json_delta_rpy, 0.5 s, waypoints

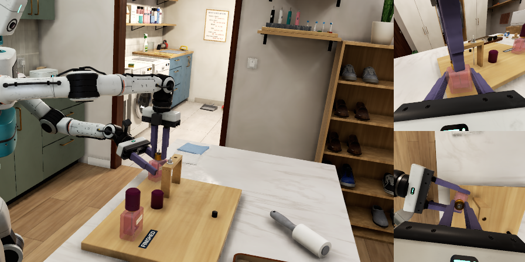R 614 -215 120, 0 0 -100, 73 -68 0, 28. L 620 -223 70, 54 -79 -29, -83 -56 0, 66. Camera 244 -1423 603, 37 88 -29, 93 -36 9

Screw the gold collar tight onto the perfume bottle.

{"right": {"position": {"x": 0.6, "y": 0.6, "z": -0.6}, "rotation": {"roll": 0.1, "pitch": 0.1, "yaw": 43.2}, "grip": 0.32}, "left": {"position": {"x": 0.3, "y": -0.3, "z": 0.0}, "rotation": {"roll": 0.1, "pitch": 0.1, "yaw": 0.0}, "grip": 0.41}}
